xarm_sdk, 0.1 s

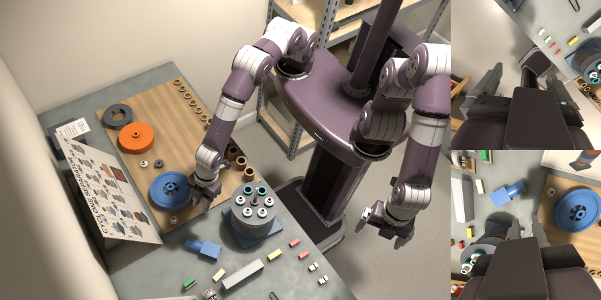R 550 18 163, 21 9 -97, 38 -92 0, 27. L 234 411 320, 0 1 -100, 53 -85 0, 94. Base. Camera 806 540 1313, -31 -47 -82, -85 53 1
right.set_servo_cartesian([550.2, 17.7, 162.8, -179.8, -13.2, 22.5])
right.set_gripper_position(240)
left.set_servo_cartesian([234.0, 411.4, 320.2, -179.9, -0.3, 32.0])
left.set_gripper_position(850)
base.move(0.0, 0.0, 0.0)

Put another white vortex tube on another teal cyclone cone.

right.set_servo_cartesian([581.8, -12.0, 127.6, -180.1, -16.7, 18.1])
left.set_servo_cartesian([233.7, 411.2, 320.3, -179.8, -0.3, 32.0])
